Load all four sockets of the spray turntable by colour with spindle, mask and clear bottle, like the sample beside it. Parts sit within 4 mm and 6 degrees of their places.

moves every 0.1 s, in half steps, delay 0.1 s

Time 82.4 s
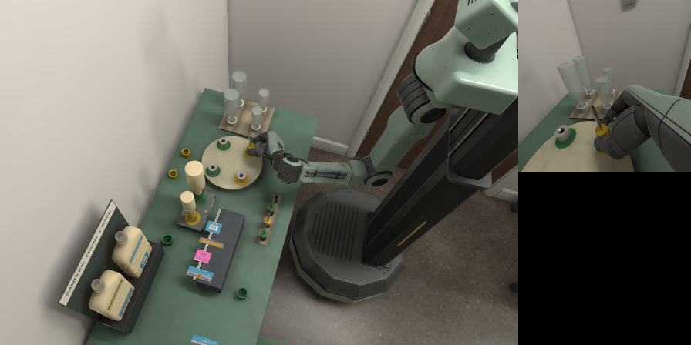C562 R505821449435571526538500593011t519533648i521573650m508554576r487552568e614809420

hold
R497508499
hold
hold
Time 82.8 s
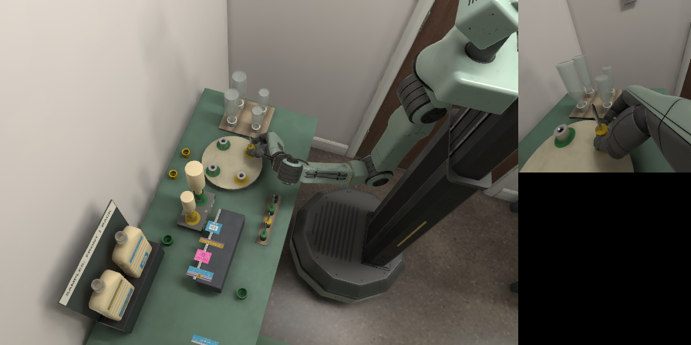C562 R505822449434571527538500593011t520533648i521572650m508554576r487552568e614809420

Rt501507499i501493498
R497506499t499500500i500499500
Rt500499500i500501500
hold
Rt500499500i499501500
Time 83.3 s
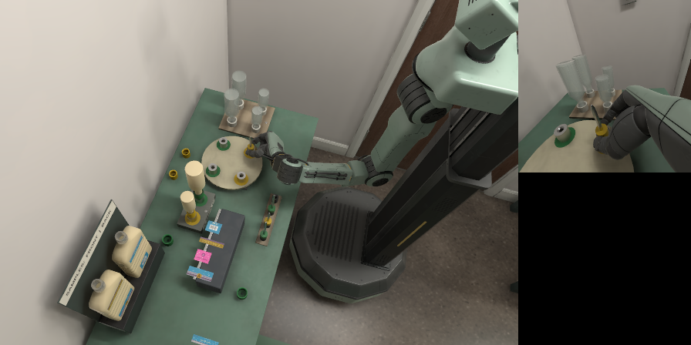C562 R505822449434571527538500593013t520532649i521574650m508554576r487552568e614809420

Rt500499500i499501500
Rt500495500i499505500m500500501r500500501
Rt500492500i498512499m500501504r500498505
Rt500494500i498512499m500498508r500497508
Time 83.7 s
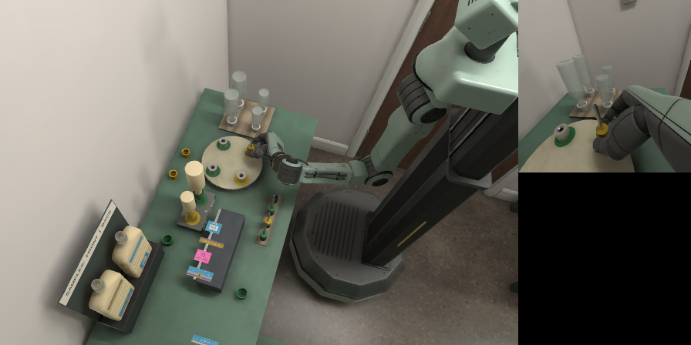C562 R505823449435571526538500593018t520529649i521578650m508554577r487552568e614809420

Rt500498500m500499505r500497508
Ri500502500m500499508r500499506
R509494497t500497500i500502500m500500506r500500504
R523486492t500495500i500504500
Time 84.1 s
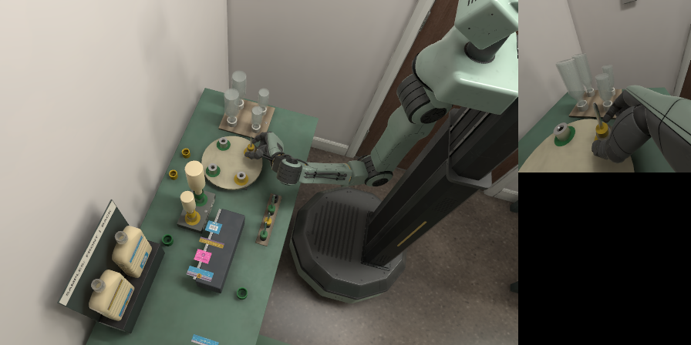C562 R505823449435571526538500593026t520525649i519588650m508553585r487549577e614809420

R526480490500498500500t500496500m499500502
R523476492500496500500m499500501r500500501
R504464500500492500500m500500501
R482448509500488500500
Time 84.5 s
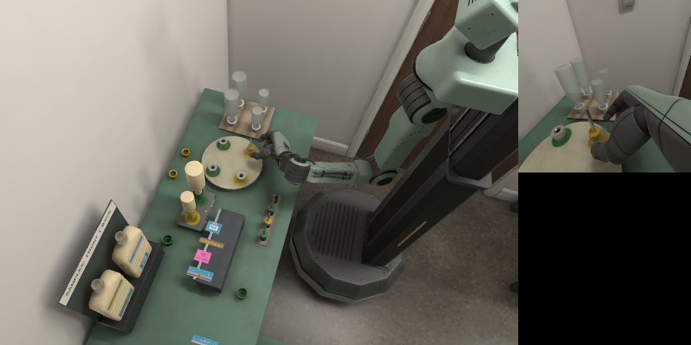C562 R510818447434571525535501594032t519521649i519592650m508552589r487549579e618809421

R460434513501480497500
R443428513501470497500
R430438507501466497500
R423456499502466499500
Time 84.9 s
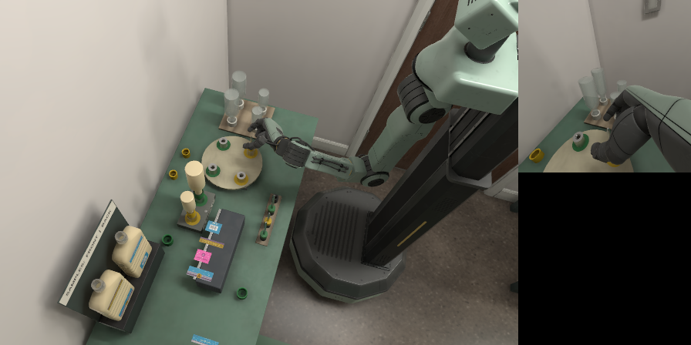C562 R500803449432572512518500598032t519521649i519592650m508552589r487549580e611809420

R421482489500464500500
R422506480500464500500
R426522478502464499500
R430534477501464497500
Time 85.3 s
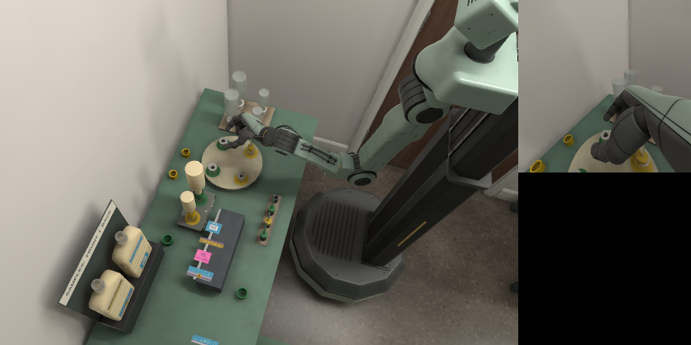C562 R482801445432573494490499600032t519521649i519592650m508552589r487549580e600808420

R432542476499462498500
R430546479500462500500
R428552480500464500500
R426554478499464498500
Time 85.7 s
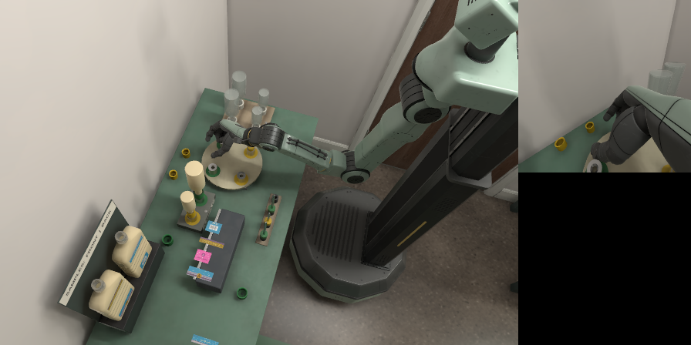C562 R467810439438575476463499593032t519521649i519592650m508552589r487549580e595807422

R422556480499464498500
R417556482499466498500
R424552484499472498500
R434544488500480500500
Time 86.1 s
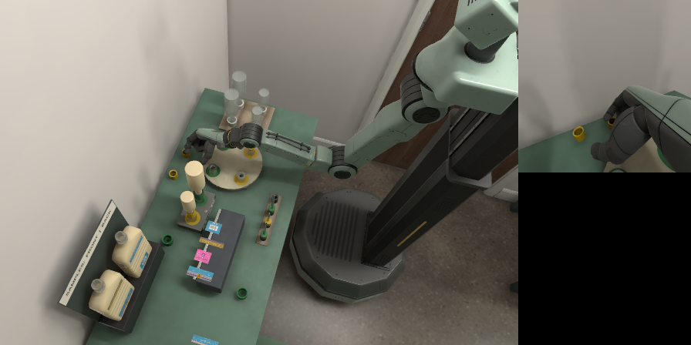C562 R449821435448576461439500579032t519521649i519592650m508552589r487549580e584804424

R451532488500486500500
R467524491500492500500
R483516494
R494508496
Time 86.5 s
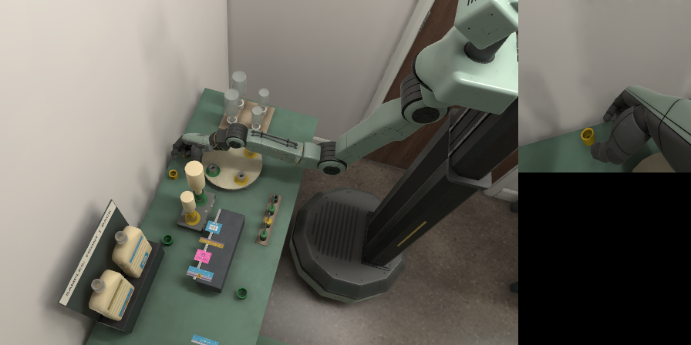C562 R439828433452576456432500573032t519521649i519592650m508552589r487549580e574800426

R499500498500500500500
hold
hold
R499504498t500501500
R491510488t500504500i500497500
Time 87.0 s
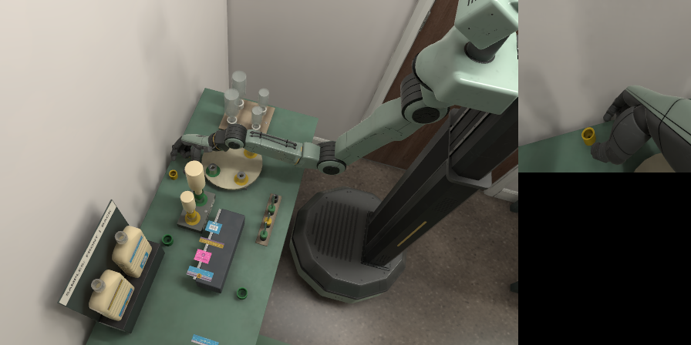C562 R439828432452576456432500573032t519521649i519592650m508552589r487549580e574800426

R482518481t500505500i500496500
R477524479t500505500i500496500
R477526479t500504500i500496500
R483520483498500501500t500504500i500496500
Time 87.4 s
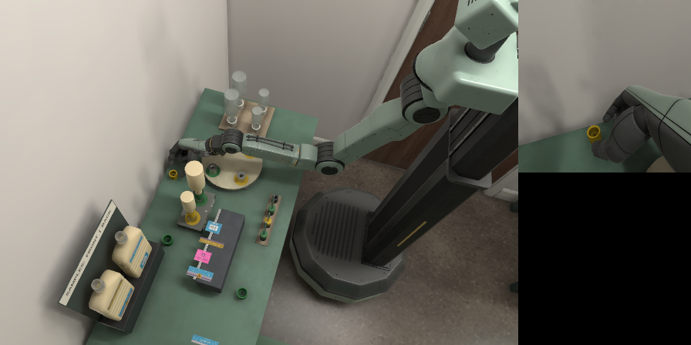C562 R436832429452576456432500573026t520525649i519589650m508552589r487549580e571799425

R490512489t500504500
R496506495t500504500i500496500
Rt500504500
R500500500500498500500t500504500i501496500
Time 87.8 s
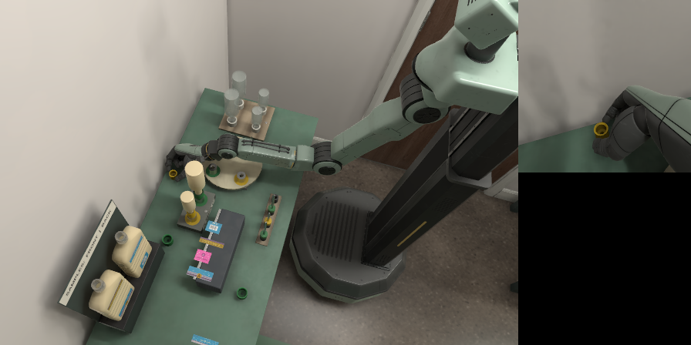C562 R433835426452576455432500573020t520530649i520585650m508552589r487549580e569798425

Rt500504500i501496500
Rt499504500
Rt500504500i500497501
Rt500502499i500499500
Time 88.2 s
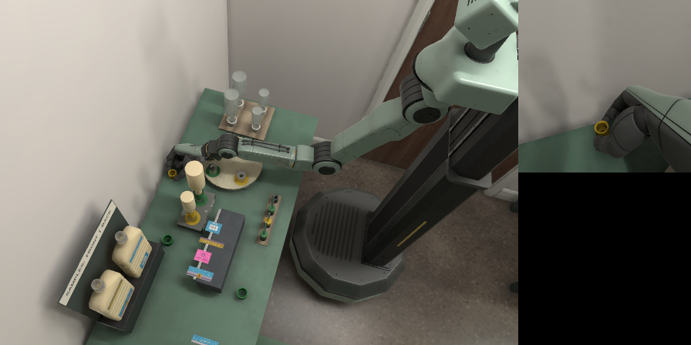C562 R433835426453575455431500573014t520534649i521581650m508552589r487549580e569798425

Rt501507498i501493498m500500498r500500498
Rt501512496i501487496m500499496r500500496
Rt501514496i501486496
R500498500m500500496r500500496
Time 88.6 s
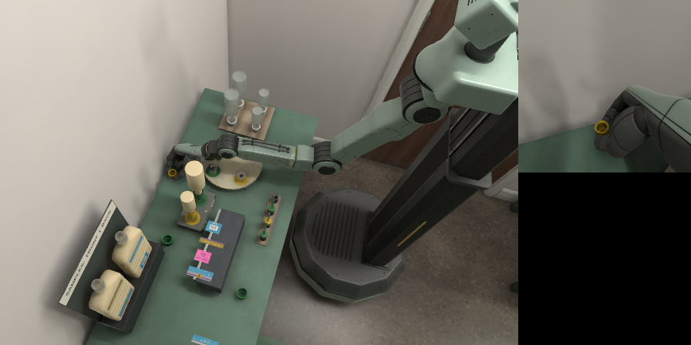C562 R433835426453576455431500573011t520536648i521579650m508552588r487549578e569798425

R505488502m500500496r500500497
R515476505500502500500t502513497m500500496r500500497
R538468510500510500500m500500496r500501497
R561464514500516500500
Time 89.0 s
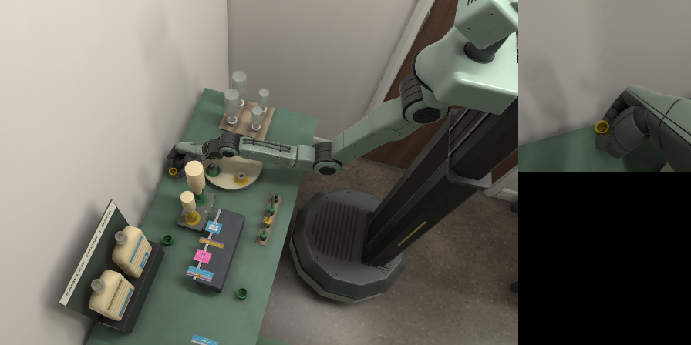C562 R434832426452575455432500573010t519536648i520579650m508552582r487549573e570799425

R577456518500524500500m500500496r500501497
R583450523500530500500
R583448523500534500500m500501497r500501497
R578446520499536498500
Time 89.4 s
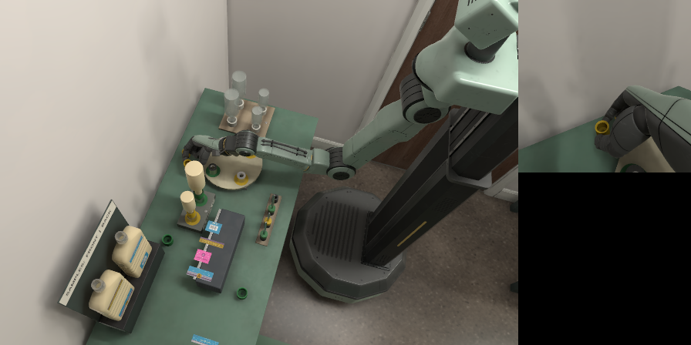C562 R450823431445575464446500584010t519536648i520579650m508552578r487550570e584804423

R571442519499536498500
R564440517502536499500i502486497m500501499r500501499
R563442519502536499500
R567446520499536498500
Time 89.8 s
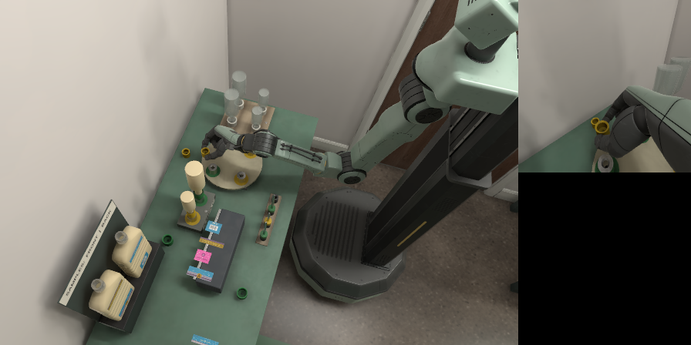C562 R466810436437575481471500596011t519536648i520579650m508553576r487551568e592807420

R574458522499536498500
R584468524500536500500
R590476524500534500500
R590484524501532497500
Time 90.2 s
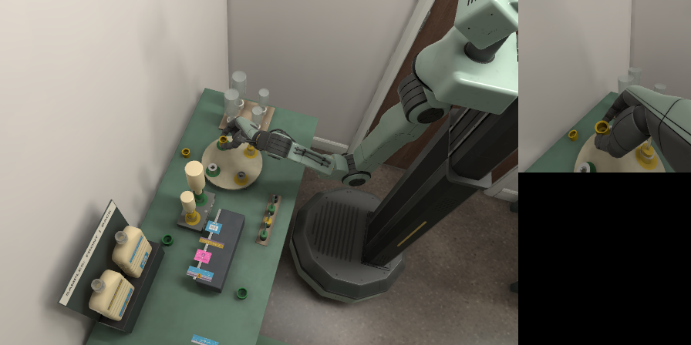C562 R483800442434575499498500600011t519536648i520579650m508554576r487552567e596807419

R581490523501526497500
R565494519499518498500
R547500512499512498500
R531504510502508499500
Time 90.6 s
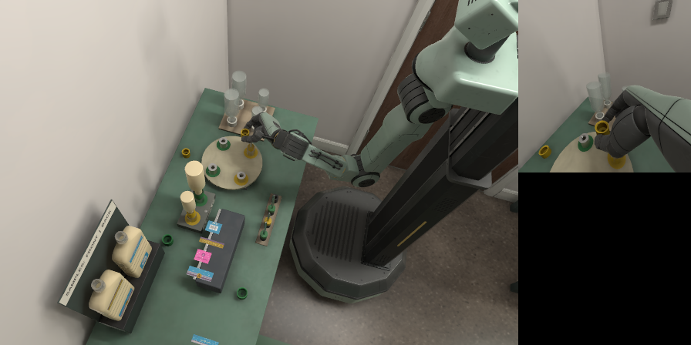C562 R501797448435575511517500598011t519536648i520579650m508554576r487552567e603809419

R514502503
R504500500
R500500500499500498500
hold
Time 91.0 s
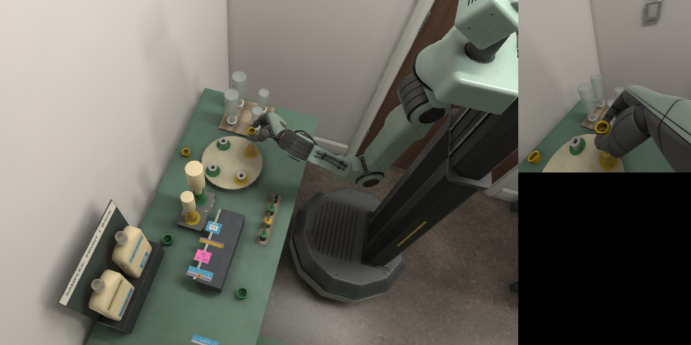C562 R505797449436575514521500598011t519536648i520579650m508554576r487552567e607809419

hold
R499506496502500499500
R497512492504500500500
R498516494
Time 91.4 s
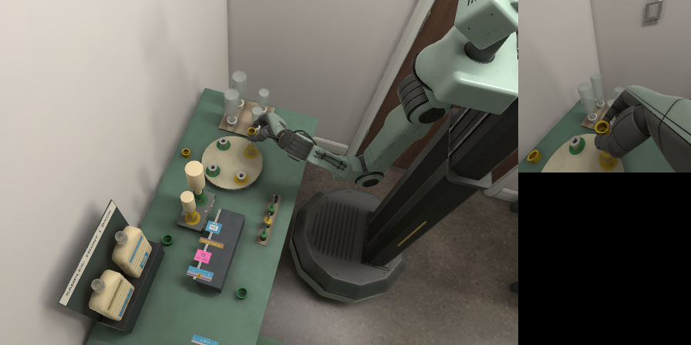C562 R505798449436576514521499598011t519536648i520579650m508554576r487552567e606809419

R499522498
R500530500
R500536500
R500542500
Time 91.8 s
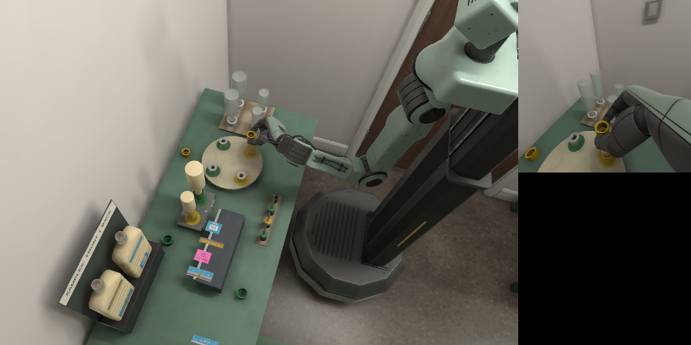C562 R505803448436575515521498598011t519536648i520579650m508554576r487552567e610809420

R500546500
R502544499
R502536499
R500526500
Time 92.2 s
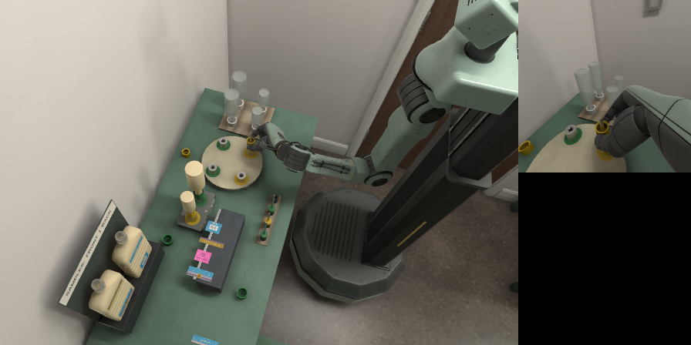C562 R505813448436575515521498598011t519536648i520579650m508554576r487552567e615809421

R500518500
hold
hold
R498506501
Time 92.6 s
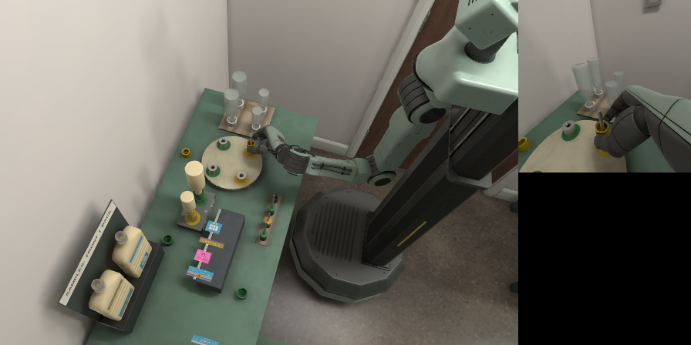C562 R505816448436575515521498598011t520536648i520579650m508554576r487552567e617809421

hold
R498504501t501509498i501489497
Rt500503499i500496499
R498502501t500499500i500501500
hold
Ri500501500
Rt500499500i500501500
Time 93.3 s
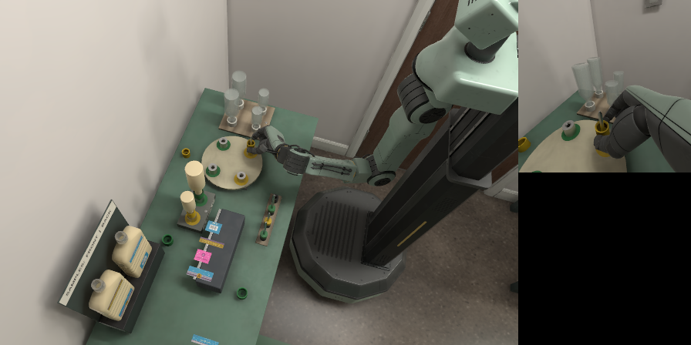C562 R505817448436575515521498598013t520535648i520581650m508554576r487552567e617809421

Rt500497500i500503500
Rt500491500i500507500m500499504r500499503
Ri499506500m500499507r500499506
Ri499503500m500500507r500499506
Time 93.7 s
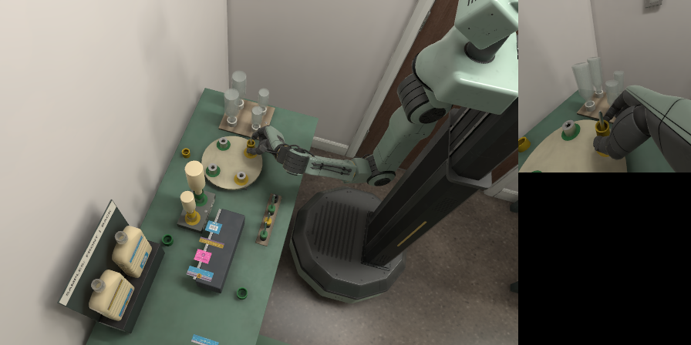C562 R505817448436575515521498598018t520531648i520584650m508554577r487551568e617809421

R502498499i500499500m500500507r500499507
R514488497t500496500i500502500m499500507r500499506
R528478494i500503500m500499505r500498505
R534476488500498500500m500500503
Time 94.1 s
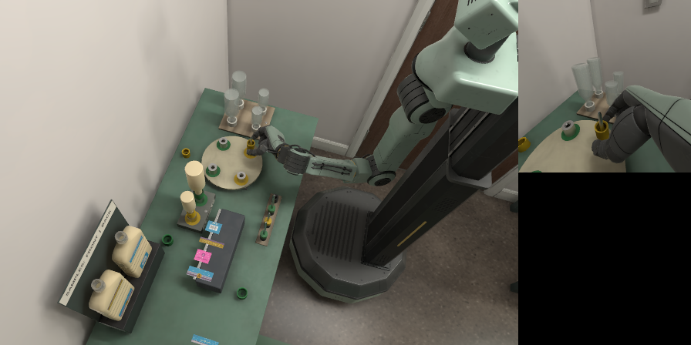C562 R506816448436575515521498598026t520525648i520587650m508553586r487550577e618809421

R532480477
R532488454499498503500
R533494432500496504500
R534498419500494506500
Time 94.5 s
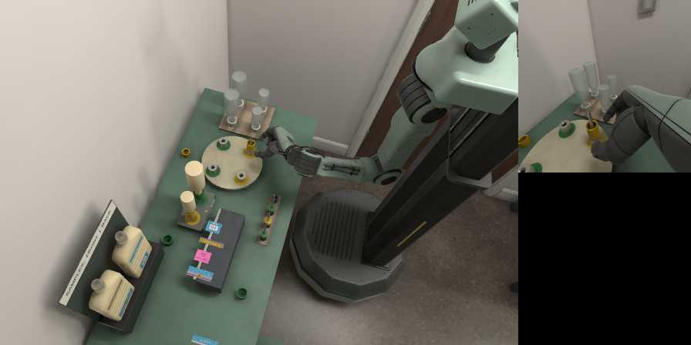C562 R513811442435575514519498598030t520523648i519590650m508553589r487548579e622809422

R533498411498494507500
R534500408498488507500
R534500408498478507500
R536506418498470507500
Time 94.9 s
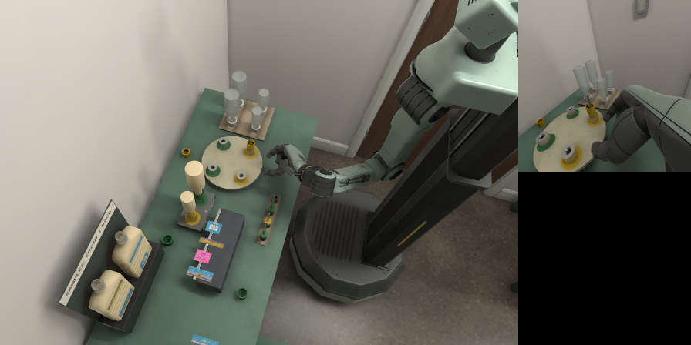C562 R521810422430571511514499599030t520522648i519590650m508553589r487548579e626809427

R537518433498464507500
R532530443498464505500
R526540450498464505500
R521542452498468505500
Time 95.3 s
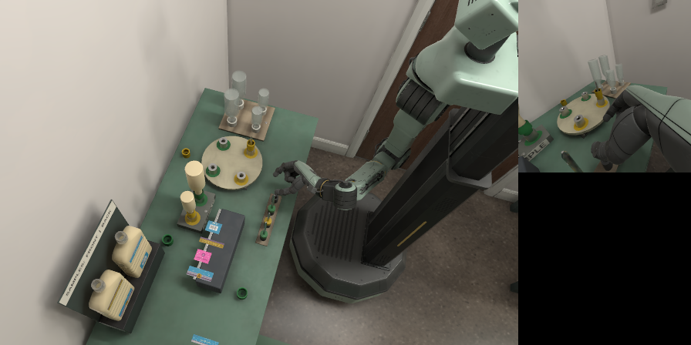C562 R529814406426567493490499599030t520522648i519590650m508553589r487548579e633806439

R519540453497474503500
R513532461498482501500
R505524473498490501500
R501514485
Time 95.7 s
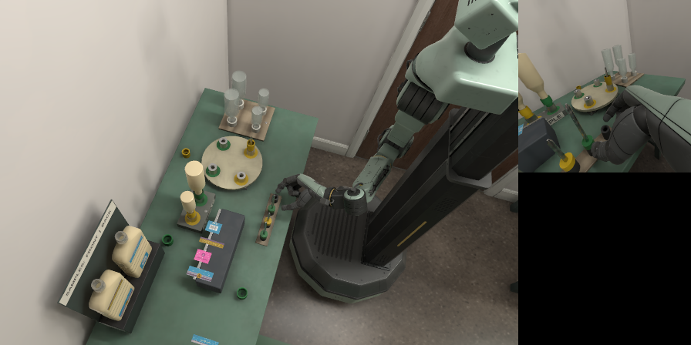C562 R533822396427565479471499596030t520522648i519590650m508553589r487548579e635804448

R500506496500498500500
hold
hold
hold
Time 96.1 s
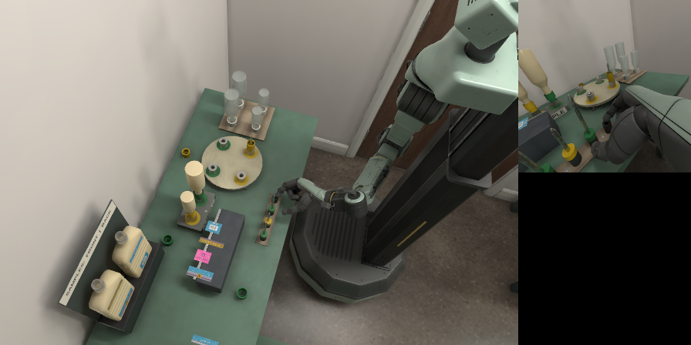C562 R533824394427564477469500595030t520522648i519590650m508553589r487548579e635804448

R487504494t500503500i500497500
R474510488t500505500i500495500
R470516488i500495500
R471518490t499504500i500495500
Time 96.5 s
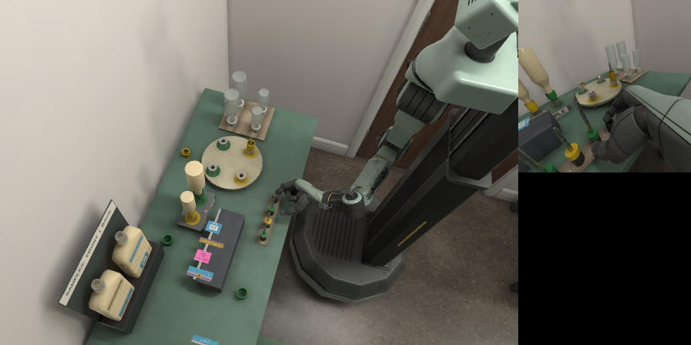C562 R530825392427564477469500595026t520525648i520588650m508553589r487548579e634805445

R476512494t499503500i500495500
R483508495t500503500i501494500
Rt500503500i501494500
R497500499500498500500t500503500i501494500
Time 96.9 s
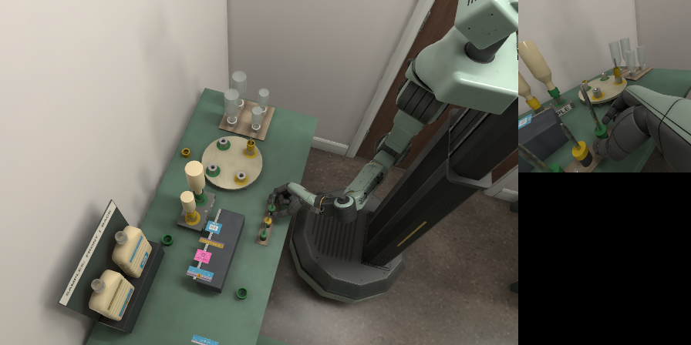C562 R524828391427565477469500595019t519529648i520582650m508553589r487548579e632806441

R500500500t500504500i500495500
Rt500504500i500495500
R500500500500498500500t500504500i500495500
Rt500499500i500498500
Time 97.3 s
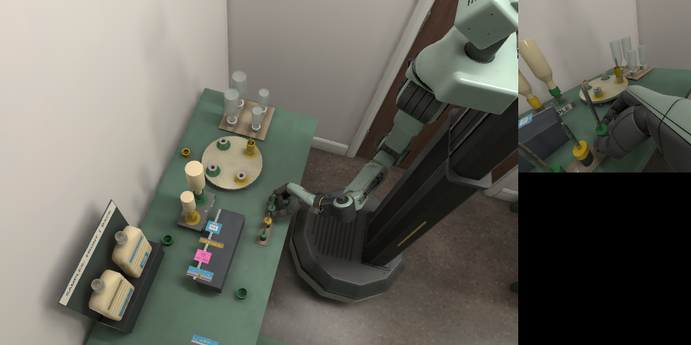C562 R524828391427565476469500595012t520533649i521576650m508553589r487548579e633806441

Rt500505499i501493498m500500499r500500499
Rt501511497i502488496m500500496r500500497
Rt501516496i502485495r500500496
Ri502487495m500500496
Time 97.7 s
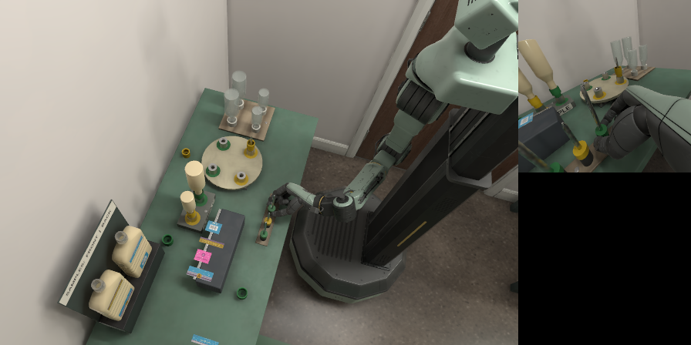C562 R524828391428565476468500595011t519533649i521573650m508553588r487548578e633806441

R502496499t502516496i503486495m500500496r500500497
R500482500m500500496r500500497
R498466501i502485496m500500496r500500497
R494462502m500500496r500501497
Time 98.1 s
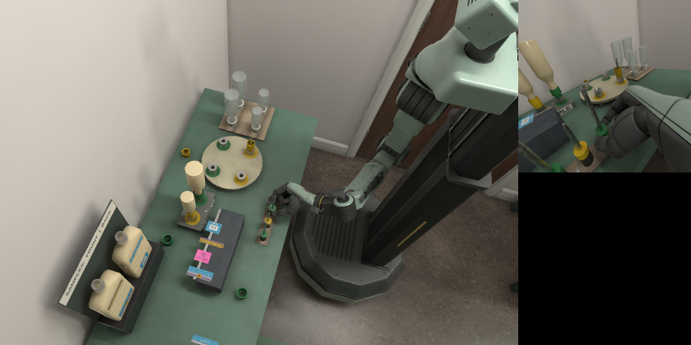C562 R524826390428565475468500595010t519534648i522573650m508553582r487548574e633806441

R488464507500502500500r500501497
R468472518500504500500m500500497r500501497
R447480528500506500500
R428480535500512500500m500501497r500501498
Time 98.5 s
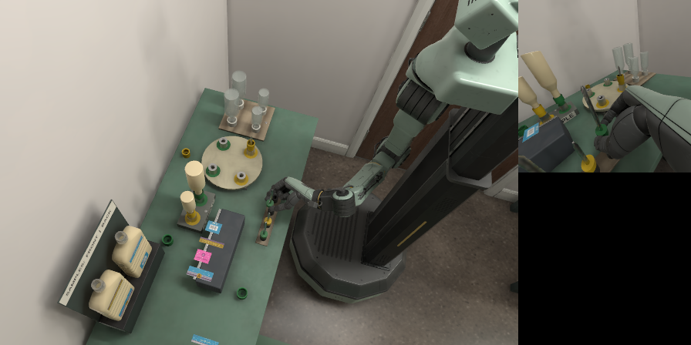C562 R521819392428565476469500595010t519534648i521573650m508553578r487549570e632807437

R415480542500516500500
R412482552501518502500
R416486561501518502500r499502499
R420490566503518501500
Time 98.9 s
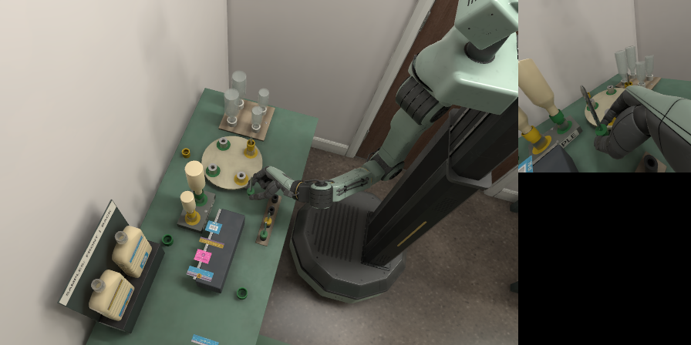C562 R503815402426565484479500598010t519534648i521573650m509554575r487550568e623809425

R420492566502516499500
R421494563500512500500
R423496563501510502500
R433498555501508502500
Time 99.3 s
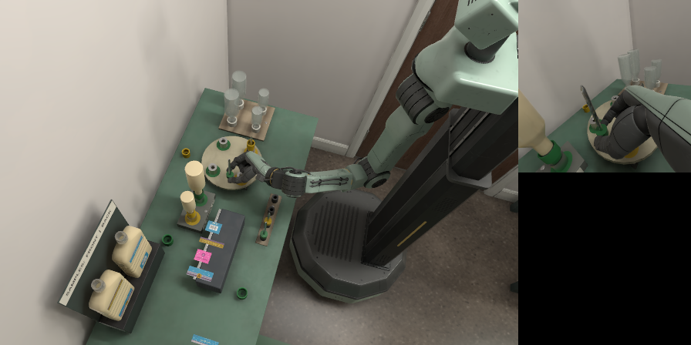C562 R485813417425565492489500599010t519534648i521573650m509554575r486552567e610809418

R445498542500506500500
R460500530
R473502519501504502500
R486502509
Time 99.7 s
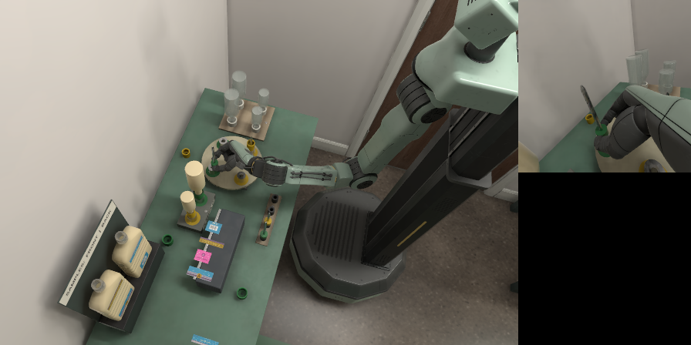C562 R472813427424565495494500600010t519534648i521573650m509554575r486552567e599808417

hold
hold
hold
R502506499
